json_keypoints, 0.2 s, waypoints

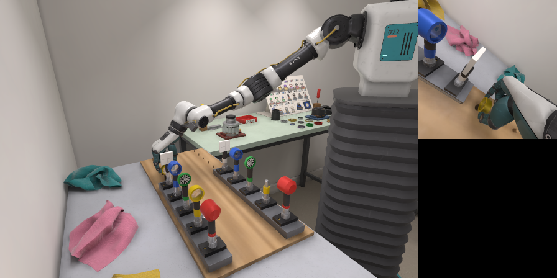R 395 -710 62, 0 0 -100, 77 -64 0, 20, tips 15 21 125, 16 68 126, 6 43 68, -10 40 60, -21 39 54. Base. Camera 1061 -222 459, -86 -39 -34, -41 91 -4
{"arm": {"points": [395.7, -710.4, 182.2, 380.0, -697.6, 62.2, 410.7, -723.2, 62.2], "thumb": [15.0, 20.9, 124.5], "index": [16.1, 68.3, 125.5], "middle": [6.2, 43.3, 67.8], "ring": [-9.8, 39.9, 60.4], "little": [-21.1, 39.2, 54.4]}, "base": [0.0, 0.0, 0.000]}

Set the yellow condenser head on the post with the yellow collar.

{"arm": {"points": [395.5, -711.2, 199.9, 385.5, -703.1, 79.9, 405.0, -719.4, 79.8], "thumb": [16.2, 36.4, 121.5], "index": [17.6, 54.3, 122.2], "middle": [6.2, 43.3, 64.8], "ring": [-9.8, 40.9, 57.4], "little": [-21.1, 40.2, 52.4]}}
